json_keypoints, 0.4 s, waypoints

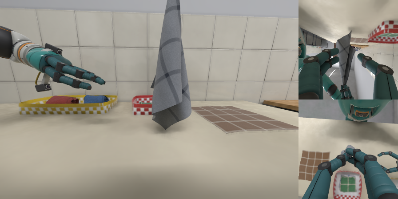R 445 -67 1131, -46 -4 -89, -13 99 2, 0, tips 0 -3 145, 12 2 147, -12 4 147. L 461 130 926, -8 -91 -40, 100 -7 -3, 44, tips 0 31 145, 12 -30 146, -12 -29 146. Base. Head -3 12. Camera 185 -5 933, 98 -5 -21, -5 -100 0
{"right": {"points": [499.3, -62.2, 1237.7, 445.8, -77.4, 1130.9, 443.2, -57.6, 1131.2], "thumb": [0.0, -3.4, 144.9], "index": [11.5, 2.2, 146.8], "middle": [-11.5, 4.0, 146.8]}, "left": {"points": [470.5, 239.2, 974.1, 493.1, 127.3, 925.2, 429.7, 131.7, 927.3], "thumb": [0.0, 31.1, 145.4], "index": [11.5, -29.8, 146.3], "middle": [-11.5, -29.4, 146.3]}, "base": [0.0, 0.0, 0.000], "head": [-0.051, 0.210]}

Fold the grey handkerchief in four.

{"right": {"points": [490.2, -46.9, 1239.4, 447.3, -75.2, 1130.5, 439.1, -56.4, 1130.7], "thumb": [0.0, 8.8, 138.9], "index": [11.5, -8.3, 141.8], "middle": [-11.5, -6.1, 142.2]}, "left": {"points": [470.4, 239.1, 974.3, 493.1, 127.3, 925.4, 429.7, 131.6, 927.4], "thumb": [0.0, 31.3, 145.4], "index": [11.5, -30.0, 146.3], "middle": [-11.5, -29.6, 146.3]}, "base": [0.1, 0.1, 0.000]}
